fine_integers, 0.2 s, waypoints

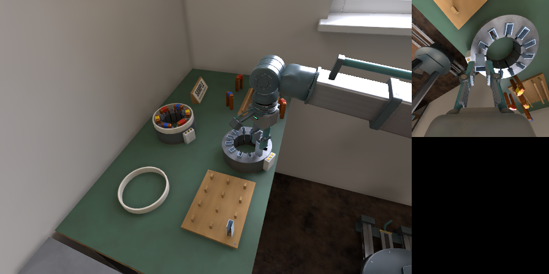R 732 -50 116, 0 0 -100, 82 -57 0, 20. Base. Camera 664 434 620, 33 -63 -70, -92 -38 -9
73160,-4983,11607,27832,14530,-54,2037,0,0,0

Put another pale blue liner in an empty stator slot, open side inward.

73160,-4983,7007,27747,14702,53,1453,-6,41,-2
